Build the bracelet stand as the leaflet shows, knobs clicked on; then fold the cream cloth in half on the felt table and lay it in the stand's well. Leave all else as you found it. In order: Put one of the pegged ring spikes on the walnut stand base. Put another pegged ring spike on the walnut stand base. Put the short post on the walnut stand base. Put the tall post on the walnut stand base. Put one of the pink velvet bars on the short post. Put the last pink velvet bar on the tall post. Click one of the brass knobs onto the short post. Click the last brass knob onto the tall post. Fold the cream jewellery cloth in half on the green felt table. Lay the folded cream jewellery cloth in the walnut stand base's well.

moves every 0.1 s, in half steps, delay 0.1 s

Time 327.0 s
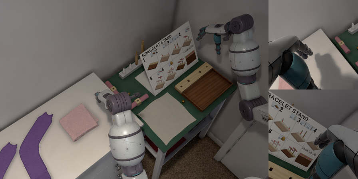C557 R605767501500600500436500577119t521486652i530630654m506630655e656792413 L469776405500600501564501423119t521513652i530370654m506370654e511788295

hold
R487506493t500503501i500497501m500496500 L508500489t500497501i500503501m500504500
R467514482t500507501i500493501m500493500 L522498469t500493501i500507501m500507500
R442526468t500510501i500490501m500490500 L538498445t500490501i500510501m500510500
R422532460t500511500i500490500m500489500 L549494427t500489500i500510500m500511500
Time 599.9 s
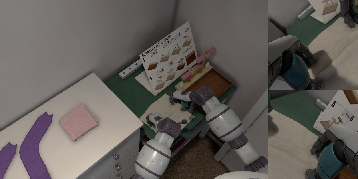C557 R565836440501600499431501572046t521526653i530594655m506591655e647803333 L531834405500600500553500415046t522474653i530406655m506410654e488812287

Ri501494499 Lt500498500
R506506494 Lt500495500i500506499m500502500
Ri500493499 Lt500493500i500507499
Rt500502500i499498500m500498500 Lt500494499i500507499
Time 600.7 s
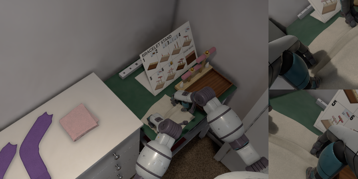C557 R567836439501600499431502572037t521531652i530589654m506588654e649803332 L532834404500600500553499415036t522468653i530409654m506413654e489812286

Rt500499500 Lt500502500i500503500
hold
R500504500499500499500t500498500i500501500 L503504500i500502500
R499504501493500493500m500499501 L501502501491500494500
R496502504484500485500t500498501 L499500504480500489500
R494502506477500478500 L497502509472500483500t500501500
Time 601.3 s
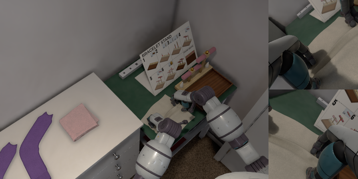C557 R566835439505600494431508572039t521530653i530590654m506587654e647801336 L532833404504600494553493415038t521470653i530409655m506413654e490812288

R494504506474500478500t500497501i500499501m500502500 L496504507470500482500
R497508503480500483500t500497500i500500501m500503500 L499506504477500486500t500503500m500498500
Rt500497500m500503500 L501510499t500504500i501500500m500496500
R500512500i501501501 L500510500
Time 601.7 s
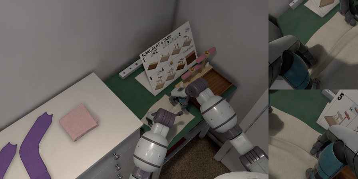C557 R566834440516597483433523570042t521527653i529589654m506589655e642797343 L532832405513597481552477417040t521472653i530410654m506412654e492810293

R497510503i501502501 L496508504
R492510509 L492508511i500500501
R489508511 L487508516i500499501
R489508511499498496500i501505501 L486506517
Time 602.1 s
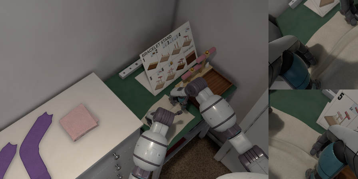C557 R565834441516597483433524570041t521526653i530586654m506589654e641797345 L531833406513597481551477417042t521474653i530414654m506411654e492810294

R487506513i501508501 L486506517i500493501m500498501
R487508513i500509501m500503501 L485508519i500492501
R487508513i500510501 L486508517i500491501
R490508510i500511501 L489508511t500500501i500491502m500497502
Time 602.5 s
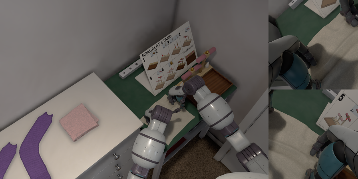C557 R563834443518597482433525570041t521526653i530585654m506588654e638795347 L528833409513597480551476417041t521474653i530414654m506411654e491809297

Ri500512501m500504501 Li500490502
Ri500512501 L496510504
Li500489501m500496501
Ri500511502
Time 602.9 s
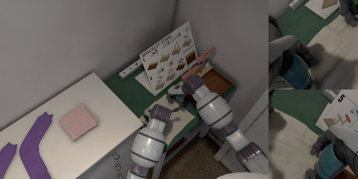C557 R562834443518597483433525570043t521526653i530588654m506590654e637795348 L528833410513597480551476417042t521474654i530413654m506412655e491808297

Li500488501m499495501
Ri500511502
Rm500502500
Ri500512501 Li500489502
Lm500495501
R497512506 L492512506i500488501
R496510507i501513501 L489512511
Rm500500501 L487512513
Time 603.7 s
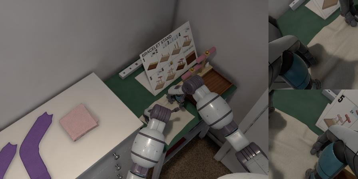C557 R562834444517597483432524570044t521526653i530589654m506592654e637795348 L527832410513597481551477417044t521474654i530410655m506409655e491808297

R493510507 L487512513
R494512506i500512501m500499500 L487512513i500489501
R494512506m500499500 L486512514m500497500
hold
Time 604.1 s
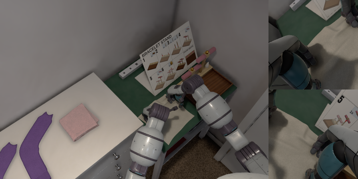C557 R562834444517597483432524570044t521526653i530590654m506591655e637795348 L526832412513597481551477417044t521474654i530410654m506409655e490808299

hold
Li500488501
Lm500499501
Ri500512502
R497508506 L494508503
R499500504 L494502503m500500501e486492509
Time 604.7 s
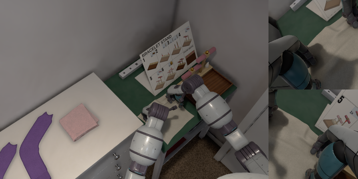C557 R562834444517597483432524570044t521526653i530590655m506590655e636795349 L526832412513597481551477417045t521474654i530409654m506408655e490807299

R497494503 L496496504e476486513
R497492503 L494490506i500492501e472484514
R497492503i500504500 L499490501i500497500m500501499e480488511
Ri500494499 Li500504500m500501499
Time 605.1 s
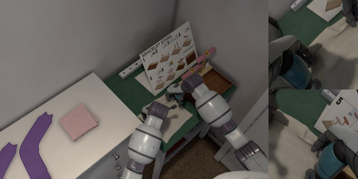C557 R561832445518597482433525570050t521526653i530601656m506590655e636794350 L525831413513597480551476417050t521474654i530399656m506409655e485805301

Ri500490499 Li500509499m500501499
Ri500491499 Li500509500
R501502499i500495499 L500502500i500506499
hold
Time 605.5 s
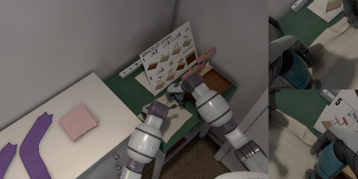C557 R561832445518597483433525570045t521525653i530591655m506590655e636794350 L525830413513597480551476417045t521474654i530409655m506410654e485805301

hold
hold
R500504497 L500504497
hold
hold
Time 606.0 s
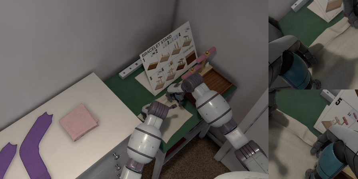C557 R561832445518597482433525570045t521525653i530591654m506590655e636794349 L525830413513597480551476418044t521475654i530410654m506410654e485805301

hold
R501502499501500504500t500501500i500499500m500498500 L503502497503498503500t500498499m500501500e493498499
R503502497504500507500t500505500i500496500m500494500 L507502493506496506500t500494499i500504500m500505500e483496494
R507502496510498510500t500508500i500492500m500491500 L511500489511494508500t500491500i500507500m500508500e474496492
R507500493513498513500t500510500i500490500m500494500 L514500486514492508500t500490500i500510500m500510500e482502487
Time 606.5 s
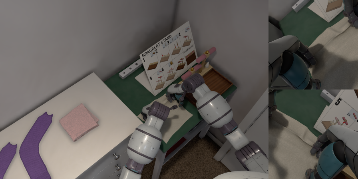C557 R562832445515598484432521570039t521528653i530588654m506586655e638796347 L526830412511598483553480418038t521471653i530412654m506412654e482804300

R510504493514498514500t500504500i500495500m500494500 L513504484516490510500t500499500i500501500m500501500
R508506494513498513500t500504500i500495500 L514506483514492511500t501494498i500504499m500502499
R507508496509500508500t500501499i500499499m500498499 L511506489510494510500t500499500i500501500m500502500
R504512496504500504500t501507498i500495499m500497499 L507510493506498506500i500503500m500504500
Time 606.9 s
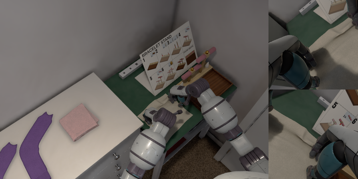C557 R563832444506600494429509570024t521535653i530580655m506579655e643799341 L528831410504600494559492420025t522464652i530418654m506418654e482806297

R500512497503500503500t500502500i500499500m500499500 L503512497t500500501i500502501
R500510500t500503500i500498500m500498500 L500510497t500497500i500502500
Rt500507498i500496499m500497499 Lt499500500i500500501
Rt500499500i500501500m500499500 Lt500499500i500501500
